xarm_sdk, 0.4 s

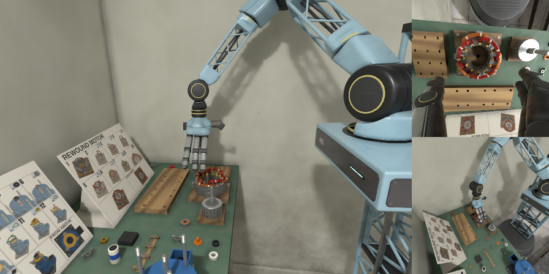R 566 -270 911, 2 9 -100, 7 99 9, 152, tips 0 -92 177, 30 91 178, 0 90 178, -30 123 158. Base. Camera 438 639 1292, 10 -95 -30, -99 -10 -4
arm.set_servo_cartesian([565.9, -269.7, 911.1, 174.6, 0.6, 175.8])
arm.set_gripper_position(850)
arm.move_thumb(0.0, -92.0, 176.5)
arm.move_index(30.3, 90.7, 177.6)
arm.move_middle(0.0, 90.1, 178.4)
arm.move_ring(-30.3, 123.4, 158.3)
base.move(0.0, 0.0, 0.0)

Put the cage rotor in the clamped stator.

arm.set_servo_cartesian([561.3, -256.0, 912.5, 174.4, 0.3, 170.6])
arm.set_gripper_position(746)
arm.move_thumb(0.0, -78.7, 175.4)
arm.move_index(30.3, 75.5, 177.9)
arm.move_middle(0.0, 75.4, 177.7)
arm.move_ring(-30.3, 125.3, 156.7)
base.move(0.1, 0.0, 0.0)
